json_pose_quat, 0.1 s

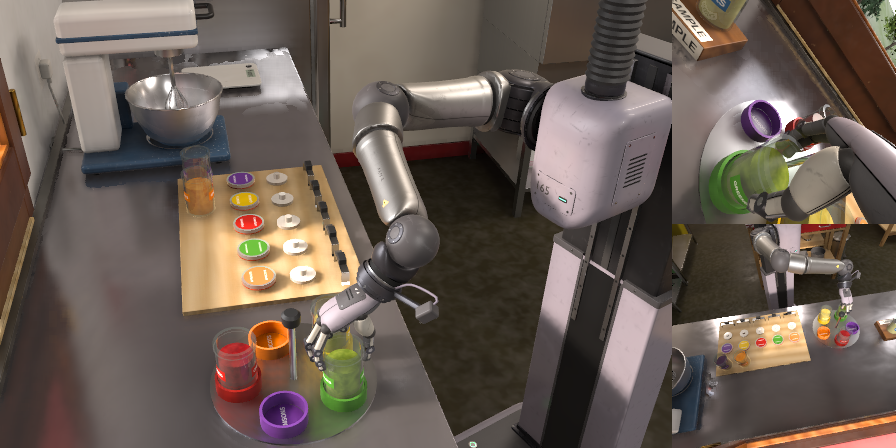R 569 54 947, 0 0 -100, 94 -34 0, 50, tips 13 6 104, 19 69 105, 5 69 105, -9 37 47. Base. Camera 964 690 1658, -44 -72 -55, -85 52 0
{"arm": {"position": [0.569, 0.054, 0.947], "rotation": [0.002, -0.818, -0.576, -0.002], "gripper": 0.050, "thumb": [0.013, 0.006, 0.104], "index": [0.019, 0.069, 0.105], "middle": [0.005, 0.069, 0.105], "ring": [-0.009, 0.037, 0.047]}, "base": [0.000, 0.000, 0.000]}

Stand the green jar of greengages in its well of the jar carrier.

{"arm": {"position": [0.569, 0.054, 0.944], "rotation": [0.002, -0.817, -0.576, -0.002], "gripper": 0.035, "thumb": [0.013, 0.034, 0.100], "index": [0.018, 0.057, 0.103], "middle": [0.004, 0.051, 0.100]}}
